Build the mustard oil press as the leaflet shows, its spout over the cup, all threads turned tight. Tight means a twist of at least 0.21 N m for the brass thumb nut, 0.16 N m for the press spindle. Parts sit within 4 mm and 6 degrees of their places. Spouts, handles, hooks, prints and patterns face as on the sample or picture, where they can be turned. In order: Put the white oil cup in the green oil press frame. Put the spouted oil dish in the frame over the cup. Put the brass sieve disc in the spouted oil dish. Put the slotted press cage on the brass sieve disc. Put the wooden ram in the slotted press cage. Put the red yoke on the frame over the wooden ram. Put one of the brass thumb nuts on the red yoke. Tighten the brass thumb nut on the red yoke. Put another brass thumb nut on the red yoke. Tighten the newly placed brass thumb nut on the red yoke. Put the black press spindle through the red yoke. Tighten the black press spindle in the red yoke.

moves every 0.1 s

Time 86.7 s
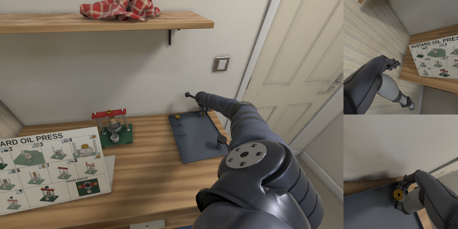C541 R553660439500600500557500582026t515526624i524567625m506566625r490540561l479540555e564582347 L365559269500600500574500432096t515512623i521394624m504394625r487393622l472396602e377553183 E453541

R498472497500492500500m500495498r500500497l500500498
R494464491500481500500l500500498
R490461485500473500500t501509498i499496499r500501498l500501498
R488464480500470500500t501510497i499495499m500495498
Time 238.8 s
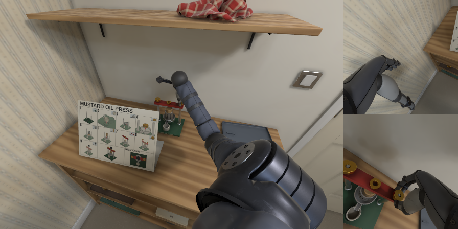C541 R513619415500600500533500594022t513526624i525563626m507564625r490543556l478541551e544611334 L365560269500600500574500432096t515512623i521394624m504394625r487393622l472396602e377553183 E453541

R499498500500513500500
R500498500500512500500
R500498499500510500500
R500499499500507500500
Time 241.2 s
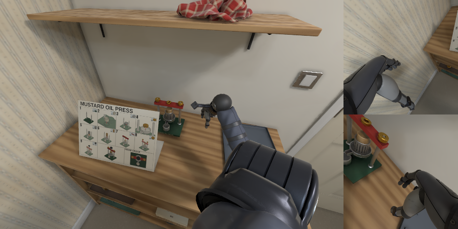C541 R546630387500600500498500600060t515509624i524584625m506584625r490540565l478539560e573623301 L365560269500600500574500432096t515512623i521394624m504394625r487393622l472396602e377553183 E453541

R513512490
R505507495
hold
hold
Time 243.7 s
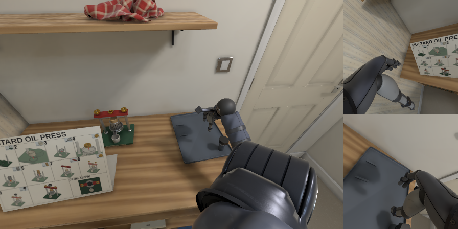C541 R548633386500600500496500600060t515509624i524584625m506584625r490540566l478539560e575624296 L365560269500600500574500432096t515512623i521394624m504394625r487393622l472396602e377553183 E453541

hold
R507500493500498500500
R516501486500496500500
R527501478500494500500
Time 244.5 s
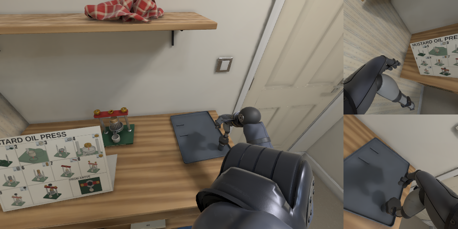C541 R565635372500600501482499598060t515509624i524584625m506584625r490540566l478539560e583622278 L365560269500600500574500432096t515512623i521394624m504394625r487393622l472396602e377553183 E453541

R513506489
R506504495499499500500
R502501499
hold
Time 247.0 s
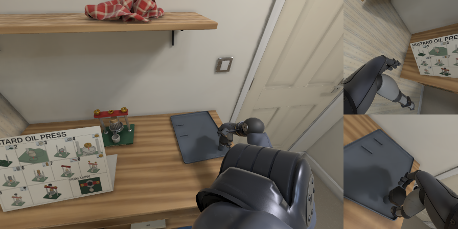C541 R569645370500600500479500598060t515509624i524584625m506584625r490540566l478539560e582623272 L365560269500600500574500432096t515512623i521394624m504394625r487393622l472396602e377553183 E453541

Rt500505500i500495500m500495500
Rt500504500i500495500m500495500
Rt500504500i500495500m500495500
Rt500504500i500495500m500495500
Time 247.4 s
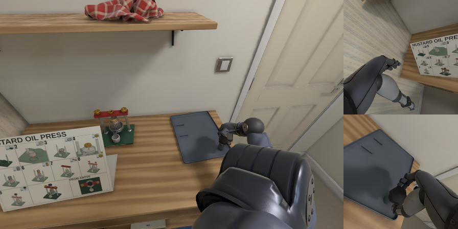C541 R569645370500600500479500598047t515515624i524577625m506577625r490540566l478539560e582623272 L365560269500600500574500432096t515512623i521394624m504394625r487393622l472396602e377553183 E453541

Rt500501500i500499500m501500500
Rt501507499i500498499m500498499r500500499l501500499
Rt501513498i499496499m500496498r500500497l501500497
Rt501515498i499494499m500494498
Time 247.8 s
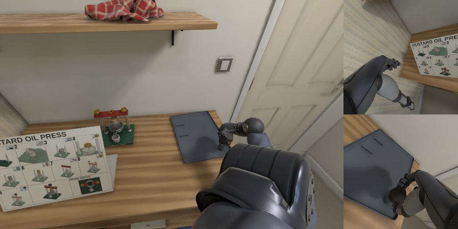C541 R569645370500600500479500598045t515517624i524576625m506576625r490540564l479539558e582623272 L365560269500600500574500432096t515512623i521394624m504394625r487393622l472396602e377553183 E453541

R500498500i499493499r500500497l501500497
R500487500t501514498i499491499m500492499r500500497l501500497
R500476500500499500500
R500470500500496500500r500500497l500500498
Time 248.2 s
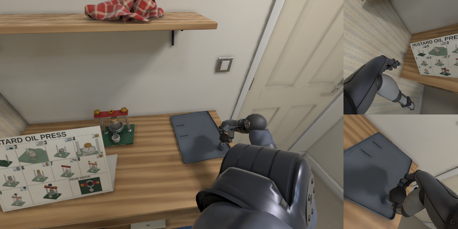C541 R569639370500600500478500597044t515517624i524576625m506575625r490540560l479539555e583622273 L365560269500600500574500432096t515512623i521394624m504394625r487393622l472396602e377553183 E453541

R500470500500492500500
R497476502500490500500i500492499r500501497l500500498
R494485504500490500500
R489493508500489500500
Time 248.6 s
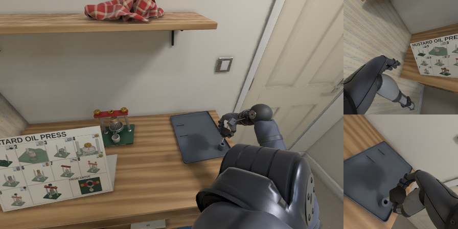C541 R567630370500600500466500594044t515517624i524576625m506575625r490541558l479539553e588618279 L365560269500600500574500432096t515512623i521394624m504394625r487393622l472396602e377553183 E453541

R484497511500487500500t500514498r499501499l500501499
R481502513500486500500
R481506513500486500500
R486508510500489501500t501515498i499493499r500501499l500501499
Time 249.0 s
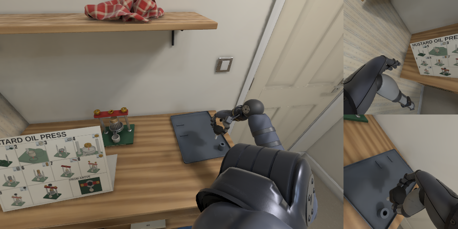C541 R559631376500600500446500584044t515516624i524575625m506575625r490541557l478540552e590616286 L365560269500600500574500432096t515512623i521394624m504394625r487393622l472396602e377553183 E453541

R492508506500492501500
R496505502
hold
R500500500
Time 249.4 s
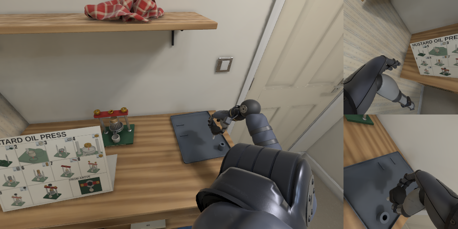C541 R558633377500600500442500581044t515516624i524575625m506575625r490542556l478541551e589615288 L365560269500600500574500432096t515512623i521394624m504394625r487393622l472396602e377553183 E453541

hold
B500500501
B500500509
B500500523
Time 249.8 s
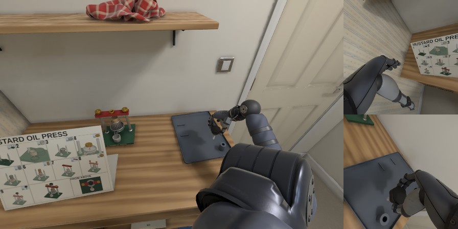C541 R558634377500600500442500582044t515516624i524575625m506575625r490542556l478541551e590615287 L365560269500600500574500432096t515512623i521394624m504394625r487393622l472396602e377553184 E453541

R499499499 L499500498 B500500540
R498498499 B500500554
R497498499 B500500564
L499500498 B500500569
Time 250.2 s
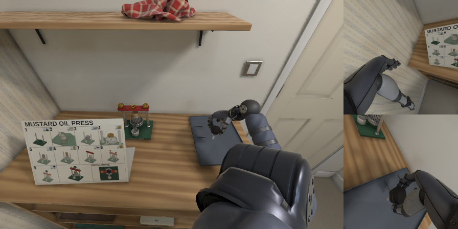C541 R557633377500600500442500582044t515516624i524575625m506575625r490542556l478541551e591616286 L365560269500600500574500432096t515512623i521394624m504394625r487393622l472396602e376553186 E453541

B500500571
B500500568
B501500561
B501500549
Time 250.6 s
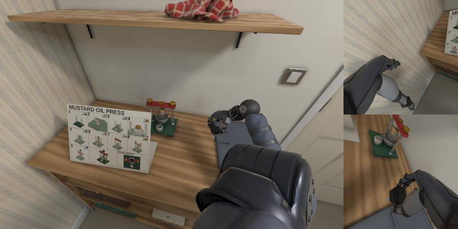C541 R557633377500600500442500582044t515517624i524576625m506575625r490542556l478541551e591616287 L365560268500600500574500432096t515512623i521394624m504394625r487393622l472396602e377553185 E453541

B500500536
R501500500 L501500502 B500500520
R503500500
R503500500
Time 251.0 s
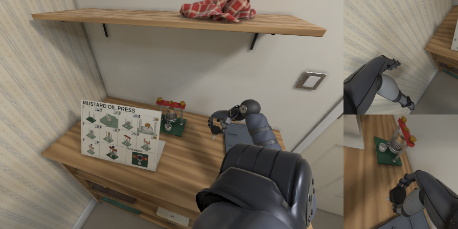C541 R558633377500600500442500582044t515517624i524576625m506575625r490542556l478541551e589615288 L365560269500600500574500432096t515512623i521394624m504394625r487393622l472396602e377553183 E453541

L501500501
hold
hold
hold
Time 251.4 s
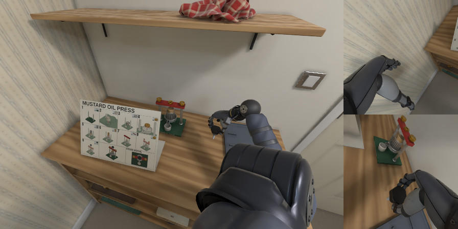C541 R558633377500600500442500582044t515517624i524576625m506575625r490542556l478541551e590615288 L365560269500600500574500432096t515512623i521394624m504394625r487393622l472396602e377553183 E453541

hold
hold
R500489500
R500476500
R498467500
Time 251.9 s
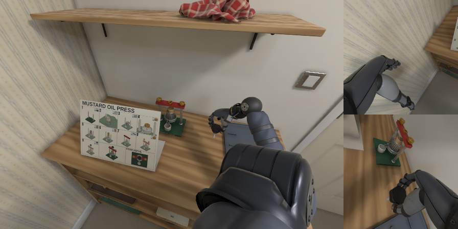C541 R558630377500600500442500582044t515517624i524576625m506575625r490542556l478541551e590614289 L365560269500600500574500432096t515512623i521394624m504394625r487393622l472396602e377553183 E453541

R494465501500498500500
R481467504500491500500
R468472508500484500500
R457478510500479500500
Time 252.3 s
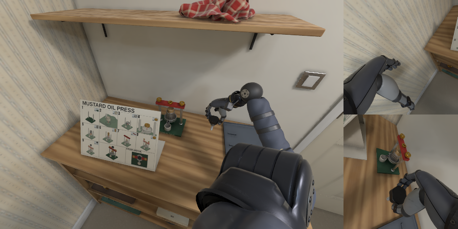C541 R552617378500600500435500576044t515516624i524576625m506575625r490542556l478541551e592609300 L365560269500600500574500432096t515512623i521394624m504394625r487393622l472396602e377553183 E453541

R452481512500477500500
R452483515500476501500
R453484519500475501500
R455485525500475501500
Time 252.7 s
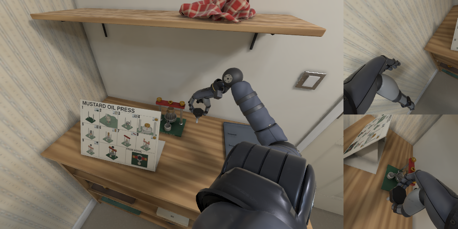C541 R530608385500600500411500546044t515517624i524576625m506575625r490542556l478541551e590598319 L365560269500600500574500432096t515512623i521394624m504394625r487393622l472396602e377553183 E453541

R459485529500476501500
R469488527500481501500t502515498r500501500l500501500
R479491523501486501500
R483493519501488501500
